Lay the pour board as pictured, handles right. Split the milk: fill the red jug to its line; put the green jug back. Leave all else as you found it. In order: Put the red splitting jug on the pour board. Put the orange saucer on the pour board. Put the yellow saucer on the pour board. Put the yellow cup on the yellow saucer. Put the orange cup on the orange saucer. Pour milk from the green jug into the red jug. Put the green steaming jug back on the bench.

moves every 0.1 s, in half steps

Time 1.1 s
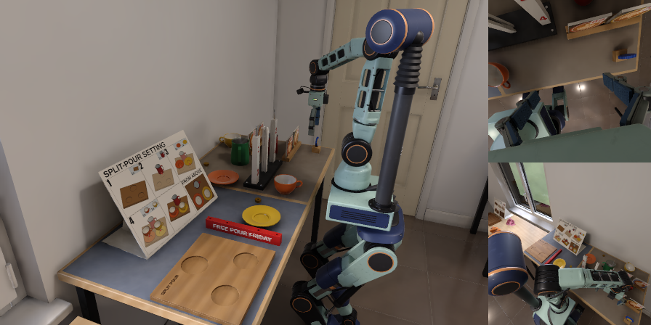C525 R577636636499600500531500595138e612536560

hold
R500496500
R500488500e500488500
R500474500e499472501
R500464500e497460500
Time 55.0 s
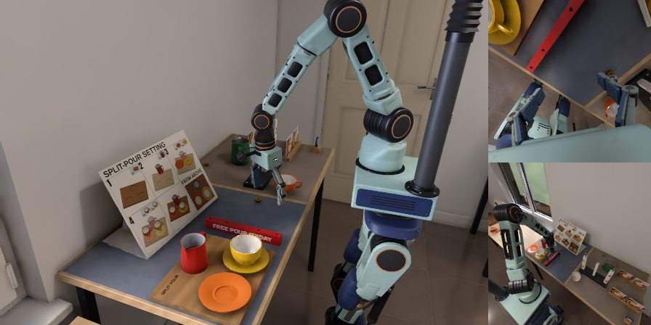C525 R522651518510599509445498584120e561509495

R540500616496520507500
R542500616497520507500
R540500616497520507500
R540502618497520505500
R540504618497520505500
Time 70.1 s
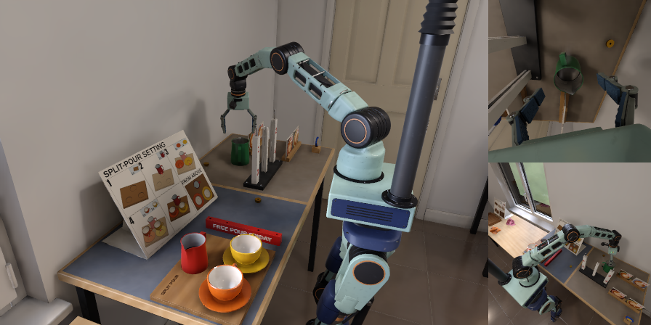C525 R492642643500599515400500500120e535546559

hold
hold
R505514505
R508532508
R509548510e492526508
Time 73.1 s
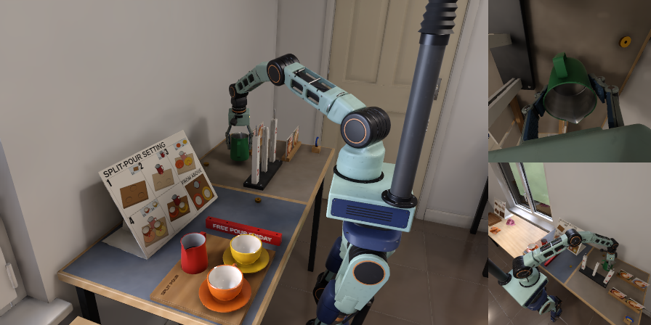C525 R493660643500599516400500502087e532554562

R483436436500510500500
R482442430500512500500
R482444430500512498500e485444444
R480444431500510498500e487450444
R480442431500510500500e493450446
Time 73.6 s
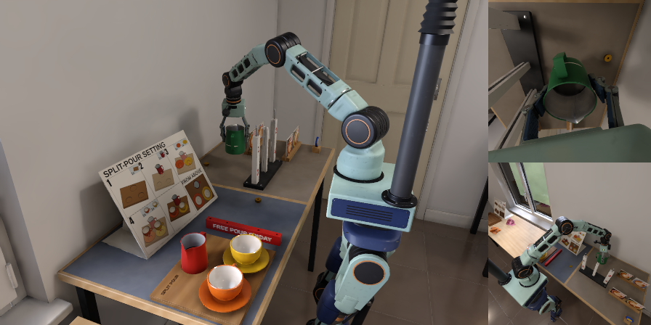C525 R488644625502599516401500512087e530536547

R482444430498512500500e497454445
R482444432498512500500
R479444429500512500500
R482444430500512498500
R482444430498510499500
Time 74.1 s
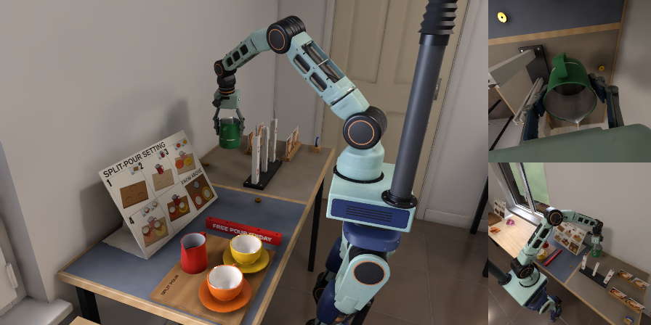C525 R483630606504599516403500523087e530524532

R480444431498510500500
R480444431500512500500
R480444431500512500500
R480446431500510500500
R479446429500510500500
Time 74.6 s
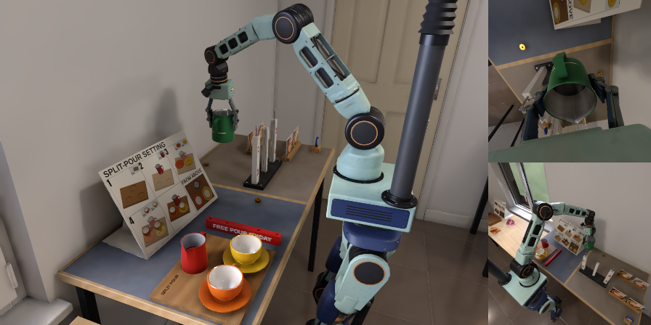C525 R477617590505599515405500532087e533516519

R480450425500512500500
R478458423498514500500
R477468421498514500500e502488458
R474474418500512500500
R475484413500512500500
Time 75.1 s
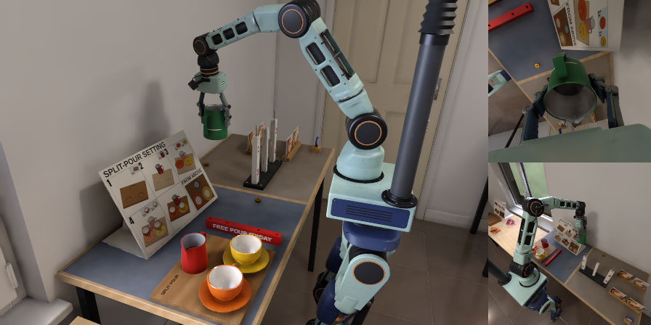C525 R471605567507599514410500544087e536511508

R475492413500514500500
R476502417498514500500
R473510414498512500500
R473516414500512500500
R476520415500514500500
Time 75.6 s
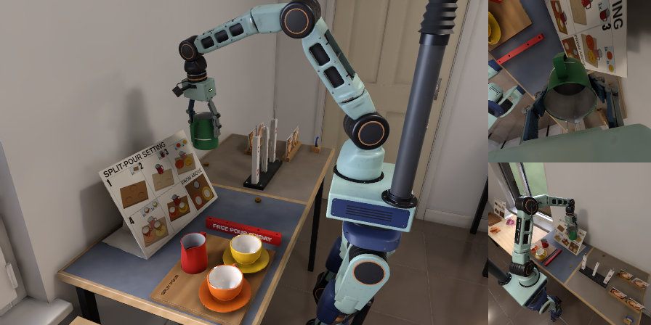C525 R464607543509599513416500555087e535511499

R476522417498514500500
R477522419498512500500
R474522418500512500500e485514461
R474520416500512502500
R476520415500512502500
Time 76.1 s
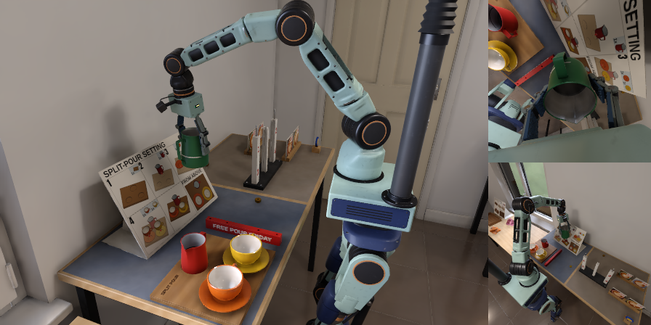C525 R458613523510599512423500564087e530514489

R476520417498514500500
R476522417498514500500
R474522418500512500500
R476522415500512502500
R476520417499512502500
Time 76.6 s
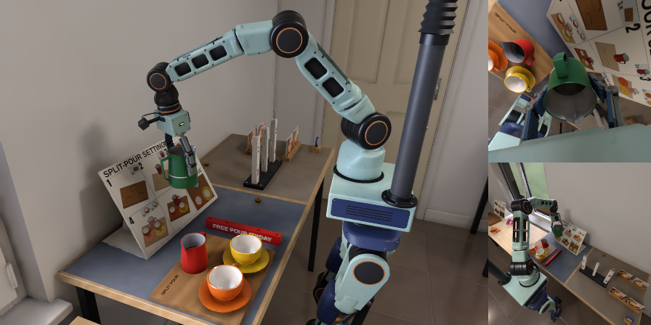C525 R451619500512599511432500573087e525521481

R476520417499512502500e481532461
R476522417500514500500e478538460
R476522415500514500500
R476522417500512502500
R477522419499512502500
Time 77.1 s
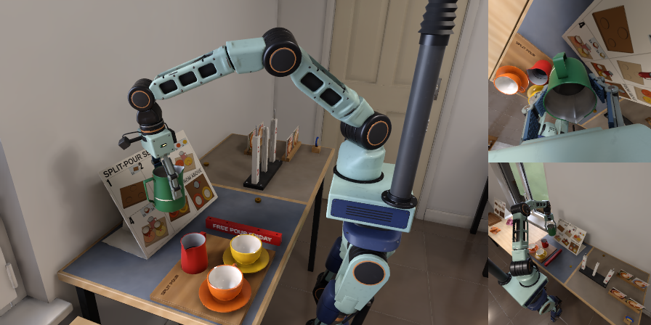C525 R445626478513599509442500581087e520530471

R476524417499512502500
R475528420498512500500
R477534419500512500500
R478542423500512502500
R480550431499510502500
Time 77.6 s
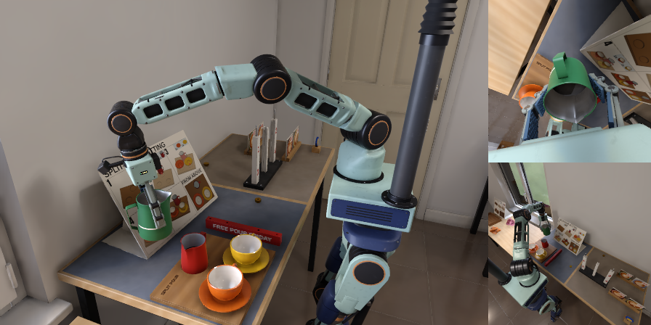C525 R438636454514599508453500588087e513546463

R484560448499508502500
R489568463499506502500
R494564475496504507500
R496550484492502516500e514480480
R503524493489502523500
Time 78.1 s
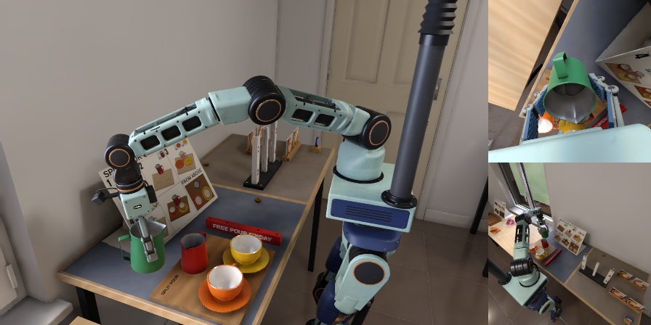C525 R435652444511599505457500590087e511554459

R508504500488500527500
R509490504487500530500
R512488505487500530500
R511488504486498528500
R513490503488498527500
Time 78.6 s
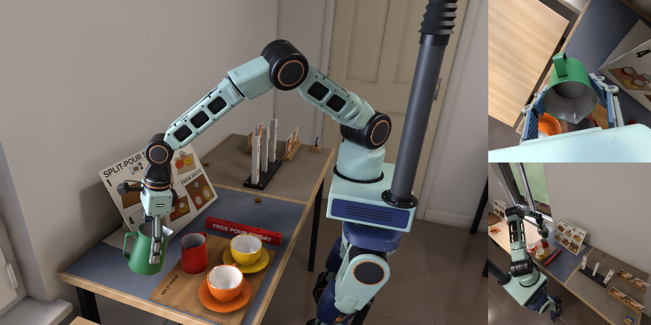C525 R438654444481598492458500591087e522533460

R514488505488500527500
R514488507486500528500
R514488507486500528500
R514490507488500526500
R512490505491500521500
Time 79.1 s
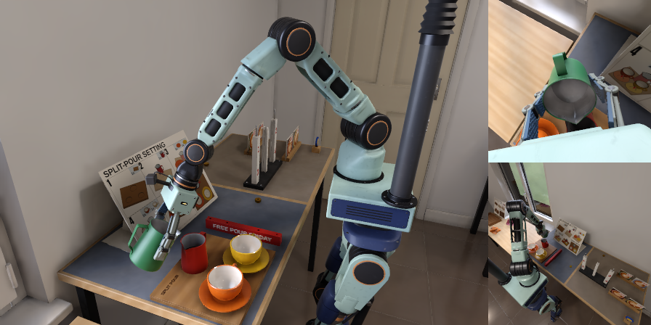C525 R442651446455588481459499591087e526521475

R505492505495500514500
R502494501497498507500
hold
R502496500498500500500
hold
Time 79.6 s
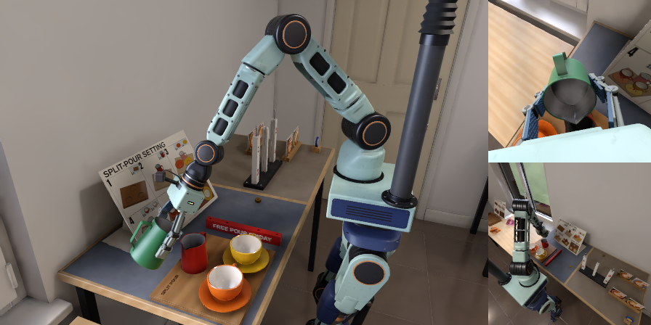C525 R442650446450584479458498591087e525520483

hold
hold
R501498506499500506500
R504498509498498511500
R507498511495498514500
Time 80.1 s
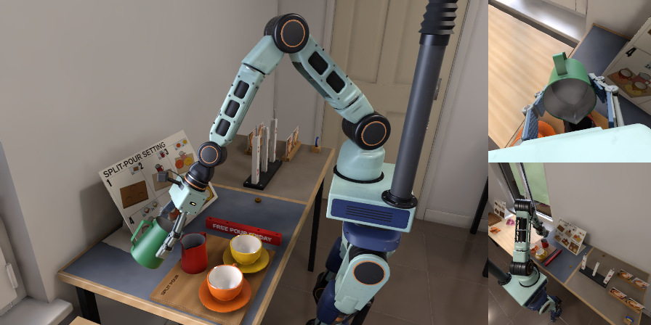C525 R443650447448583479459497591087e524520487

R508496506493498514500
R509496502493500514500
R508496500493500514500
R506496501493498512500
R505496503494498510500
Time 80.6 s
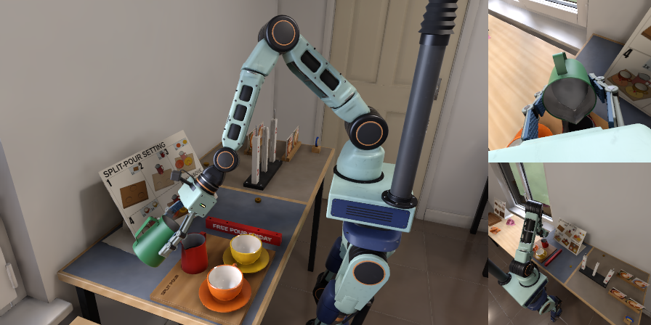C525 R444650448437573474458497591087e521523500

R504496501497500507500
hold
R502498500
hold
hold
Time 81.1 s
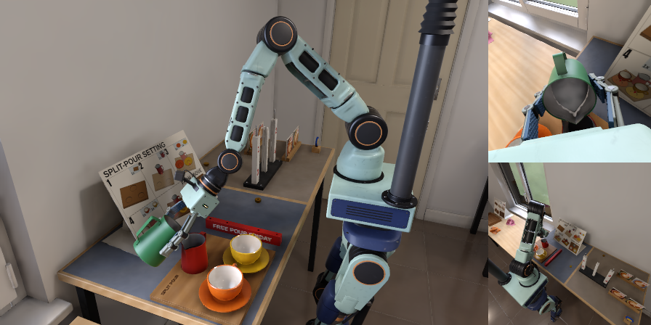C525 R445650449435571473458497591087e520524502

hold
hold
R502496501
hold
hold
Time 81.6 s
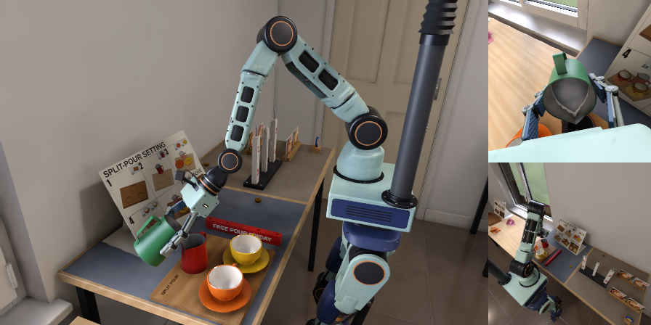C525 R445650449435571473458497591087e520524502

hold
hold
hold
hold
hold
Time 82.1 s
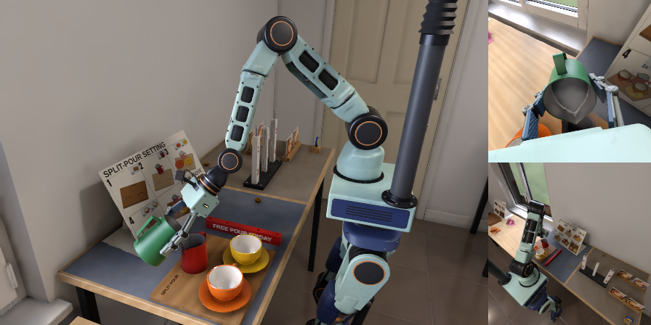C525 R445649449435571473458497591087e520524502

hold
hold
hold
R500496502497500505500
R499494502496500509500
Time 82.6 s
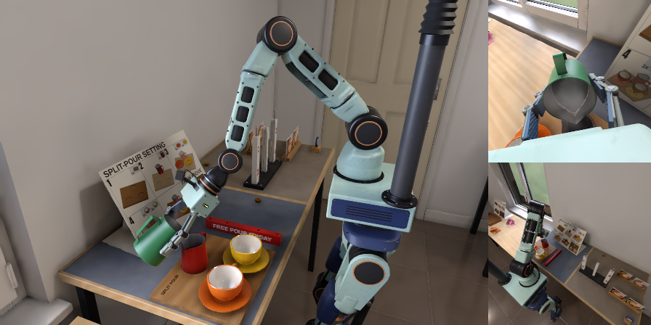C525 R445649449435571472458497591087e520524503

R500492502496500509500
R502494500496500507500e494508520
R502496500497500505500
R500496502497500505500
R502494500497500507500
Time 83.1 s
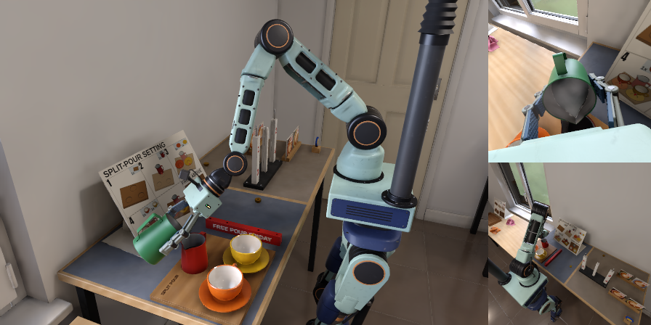C525 R445648449430565470459497591087e518527507

R502496500497500507500
R502498501497498505500
R502496501497500505500
R502494500497500507500
R501494498497500507500
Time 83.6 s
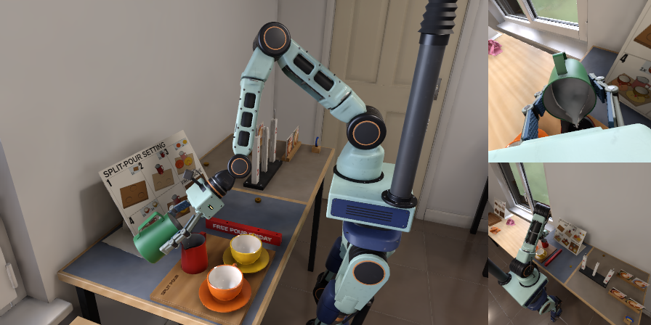C525 R445648449427561469459497591087e517529509

R502496500497500507500
R502496501497500507500
R502496501497500505500
R502496501497500505500
R502496501497500507500
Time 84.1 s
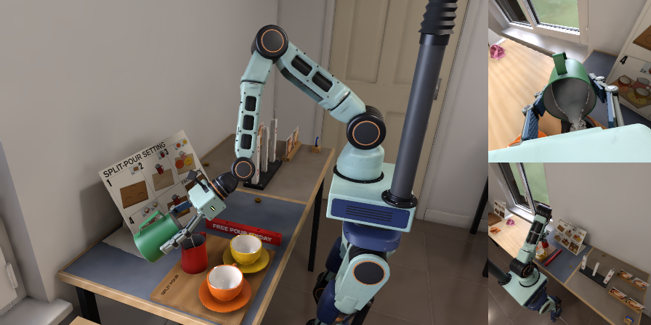C525 R445647449424556468459497591087e516531511

R502496501497500507500
R502494500497500505500
R502494500497500507500
R502496501497500507500
R502496501497500507500
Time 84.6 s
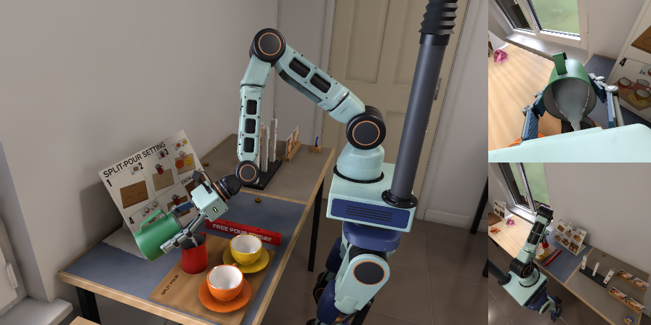C525 R446647449421551467459496591087e514533512

R502494501497500505500
R502494500497500505500
R500494500497500507500
R502494501497500507500
R502494501497500507500
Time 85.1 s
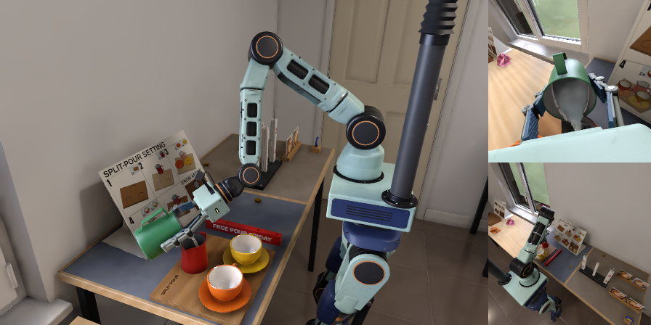C525 R446645450418546466460496591087e513535513

R502494501497498507500
R502496500497498507500
R502496501497500505500
R502496500497500505500
R504496499497500507500
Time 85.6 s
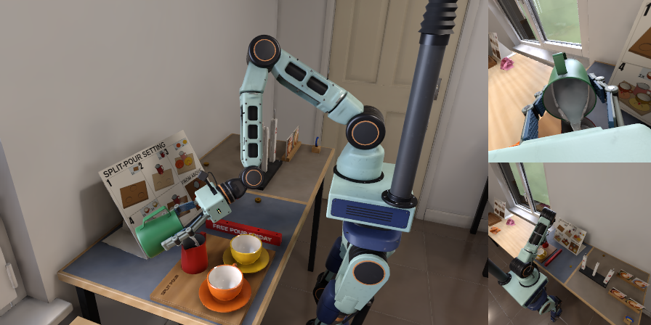C525 R446645450416541464459496591087e512538515

R502494501497500507500
R502494501497500505500
R502496501497500505500
R502496500497500507500
R502494500497500507500
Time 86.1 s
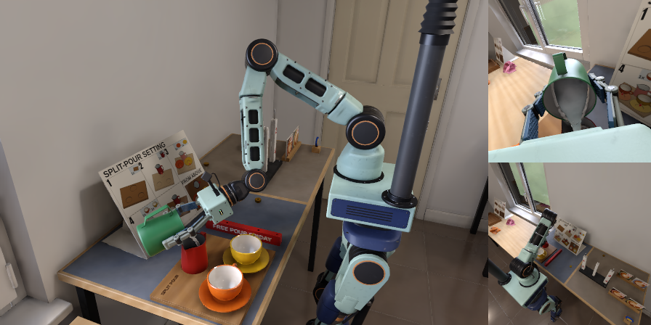C525 R447644450414536463460496591087e511541516

R502494501497500507500
R502496501497500507500
R502496501497500505500
R502496501497500505500
R502496501497500507500
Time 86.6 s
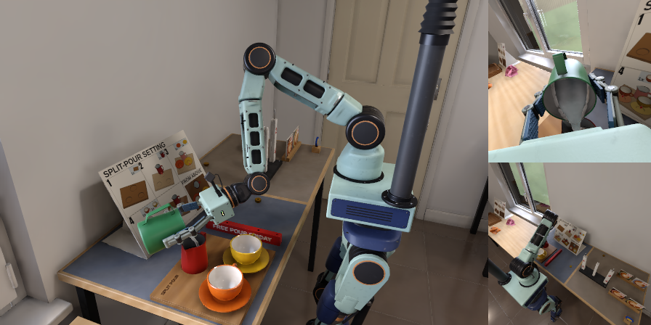C525 R447643450412531463460496591087e509543517

R502498500
hold
hold
hold
hold
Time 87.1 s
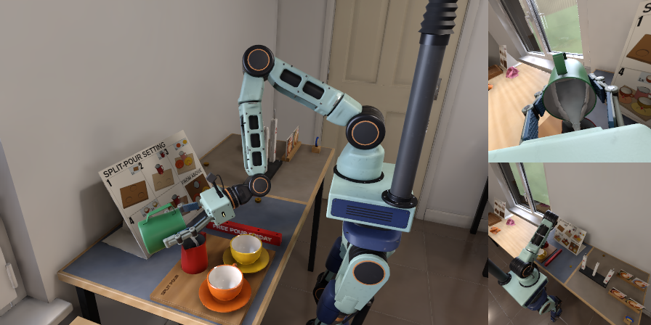C525 R447643450412529463460496592087e509544517

hold
hold
hold
hold
R500498500500500500500e502500508
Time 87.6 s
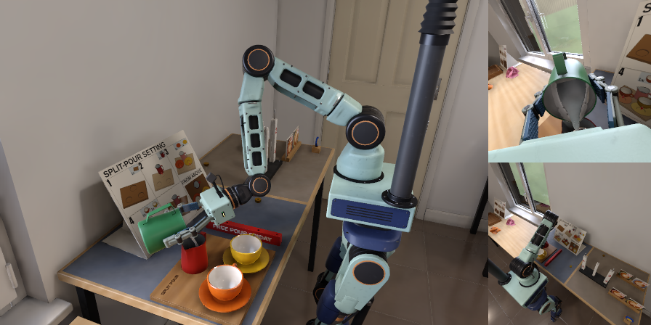C525 R447643450412529463460496592087e509544517

R498502499503500493500
R494506499507500486500
R491510496511500477500
R489512496513500470500
R487512497515500468500
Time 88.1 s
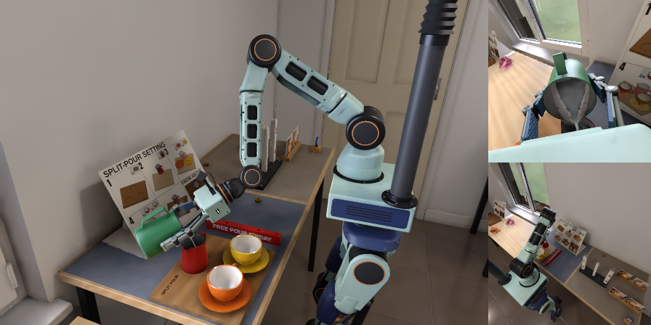C525 R445645449418546465459496591087e513536514

R487510497515502468500
R488510495515502466500
R489508488516500465500
R492506473515500468500
R494504458513502470500
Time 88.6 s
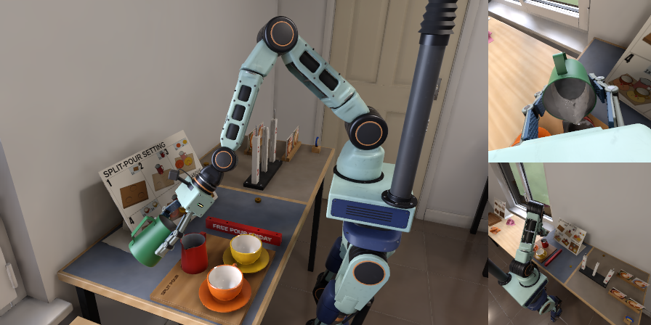C525 R442649447436572473458497591087e521523497

R496500456509502479500
R495494462505500488500
R499496480503500495500
hold
hold
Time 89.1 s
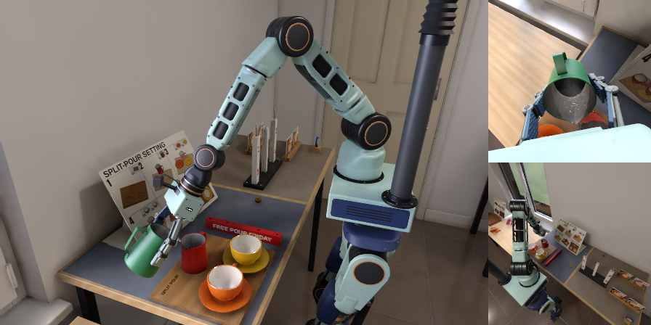C525 R441649438448582478458498591087e526521478

R500500502500500500500
hold
R500498500
hold
hold
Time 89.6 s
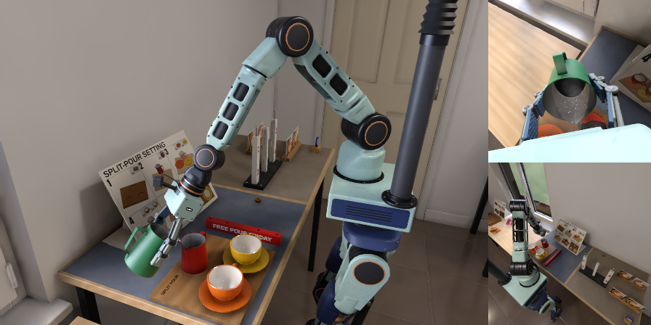C525 R441649438448582478458498591087e526521478

hold
hold
R498504500505500488500
R493508497509500477500
R487504489515500466500
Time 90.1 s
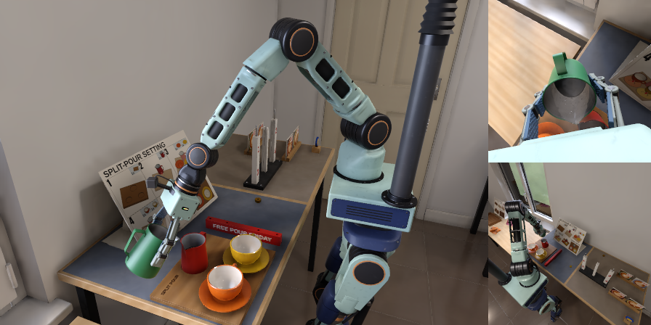C525 R441650438453586479457499590087e528523468

R486506493521502458500
R483502496524502455500
R486496503524500455500
R493460516518498465500
R502426533511496477500
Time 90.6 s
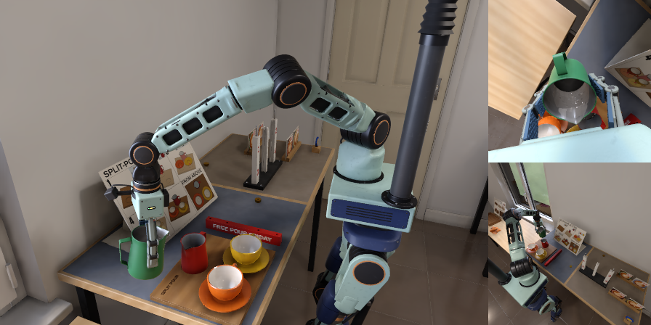C525 R437649438495600498456499590087e522543450

R512414553504494489500
R519426574501490496500
R525444587501486498500
R526454594501486498500
R528466600501486498500
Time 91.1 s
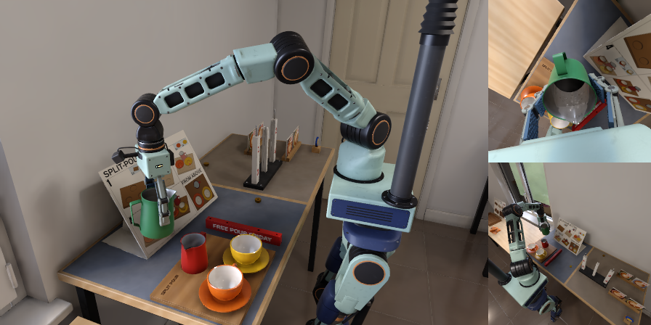C525 R442631457500600500447500585087e525529461

R528470602501486498500
R528472600502484500500
R530474600502484500500e517466539
R531474604501484498500e515470539
R529472604501486498500e513472544
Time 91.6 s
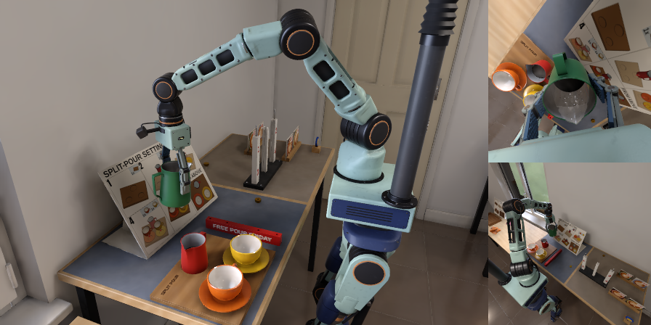C525 R450624485500600501435499576087e531518473

R529472604501486498500e513474544
R528474602501484498500e512478542
R528474600502484500500e512480542
R528472602502486500500e513482544
R530472600500486498500e510486543
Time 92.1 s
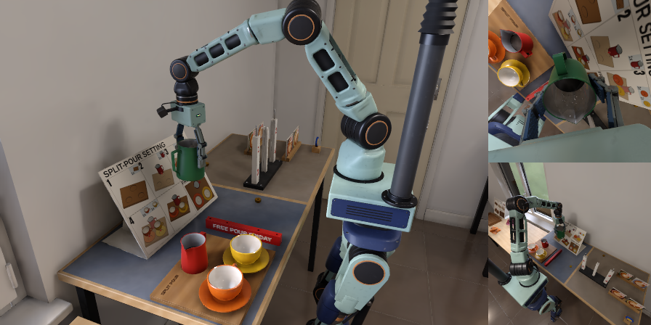C525 R458617513501600502425499566087e534512485

R528472602501484498500
R529474604502484500500
R528474602502486500500
R530472602502486500500
R528472600501484498500
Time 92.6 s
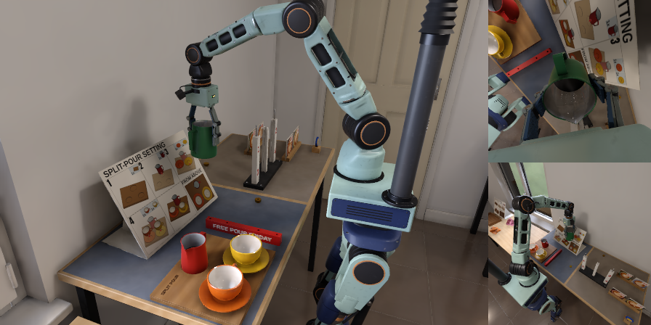C525 R465610541501600503416499554087e537510497

R528478602501484498500e497506538
R529484604502486500500e493508539
R530494602502486500500
R529504604502484500500
R528518602502484500500
